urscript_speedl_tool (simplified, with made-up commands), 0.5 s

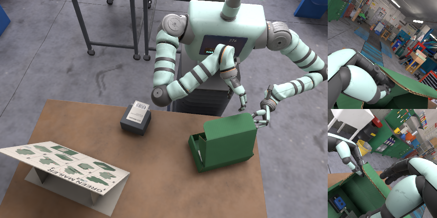R 329 754 494, 11 97 -23, 44 -25 -86, 67, tips 13 0 105, 18 79 106, 3 79 106. L 394 806 432, -96 10 -26, -27 -1 96, 0, tips 10 -36 102, 19 -38 104, 3 -43 106. Base. Camera 1023, 4 86 52, 100 -4 0

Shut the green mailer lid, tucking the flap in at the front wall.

right: speedl(in_tool([-0.027, 0.069, 0.006, 0.03, 0.05, -0.20]), a=5)
right: rq_move(0)
right: set_thumb([0.000, -0.010, -0.002])
right: set_index([0.000, 0.009, -0.002])
right: set_middle([0.000, 0.010, 0.000])
left: speedl(in_tool([-0.115, 0.080, -0.007, 0.22, 0.00, -0.01]), a=5)
left: rq_move(255)
left: set_thumb([-0.002, -0.001, 0.000])
left: set_index([0.000, 0.000, 0.000])
left: set_middle([0.000, 0.000, 0.000])
set_base([0.000, 0.000, 0.000])
